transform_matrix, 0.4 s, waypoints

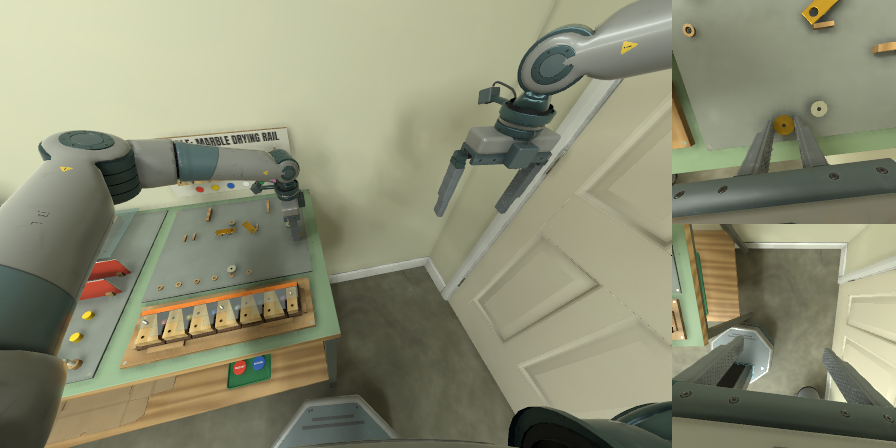R 475 -322 276, 0 0 -100, 0 -100 0, 128. L 661 94 24, 0 0 -100, 99 15 0, 33. Base. Camera 137 -7 597, 69 -5 -72, -7 -100 0
right matrix: 1.000 0.000 -0.003 0.475 0.000 -1.000 0.002 -0.322 -0.003 -0.002 -1.000 0.276; gripper: 0.128
left matrix: -0.150 0.989 -0.001 0.661 0.989 0.150 0.001 0.094 0.001 -0.001 -1.000 0.024; gripper: 0.033
base: 0.000 0.000 0.000

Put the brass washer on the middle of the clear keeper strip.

right matrix: 1.000 0.000 -0.001 0.474 0.000 -1.000 0.001 -0.322 -0.001 -0.001 -1.000 0.277
left matrix: -0.151 0.988 -0.001 0.532 0.988 0.151 0.001 0.179 0.001 -0.001 -1.000 0.068; gripper: 0.031
